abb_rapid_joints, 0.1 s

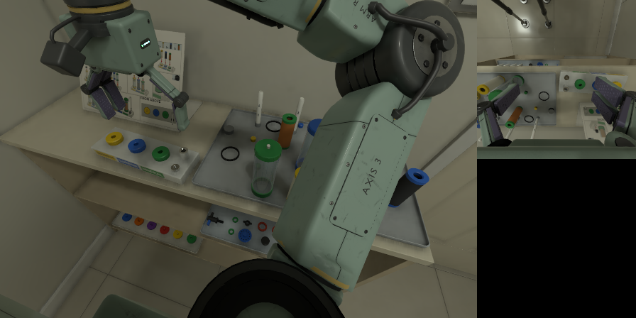R joints 20 120 -53 109 -47 109 -72, 443 250 1114, 0 0 -100, 0 100 0, 119. Torso joints 600. Base. Head 18 49. Camera 230 24 1327, 62 20 -75, 31 -95 0
MoveAbsJ [19.5,120.1,-52.7,109.0,-46.9,109.4,-72.4], vmax, fine, tool0;
g_MoveTo 119.2;
Set_torso [599.9];
Set_base [0.0,0.0,0.0];
Set_head [17.9,49.0];

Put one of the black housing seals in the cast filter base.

MoveAbsJ [21.7,114.6,-56.4,111.1,-53.1,108.6,-76.9], vmax, fine, tool0;
g_MoveTo 79.3;
Set_base [-0.1,-0.1,0.0];
Set_head [17.9,48.9];
